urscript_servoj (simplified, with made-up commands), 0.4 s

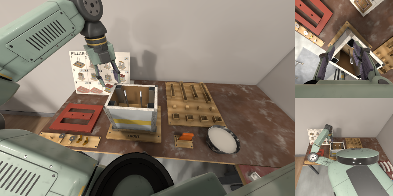R joints -63 113 61 105 59 109 -72, 625 27 260, 0 0 -100, 33 -94 0, 54. Torso joints 611. Base. Head -17 47. Camera 232 -24 529, 65 -20 -73, -30 -95 0
servoj([-1.1074, 1.9681, 1.0714, 1.8389, 1.0267, 1.8985, -1.2607])
rq_move(140)
set_torso([0.611])
set_base([0.000, 0.000, 0.0000])
set_head([-0.3021, 0.8188])

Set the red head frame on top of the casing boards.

servoj([-1.2620, 1.8866, 1.1692, 1.8015, 1.1559, 1.8666, -1.3275])
set_base([0.000, 0.000, 0.0001])
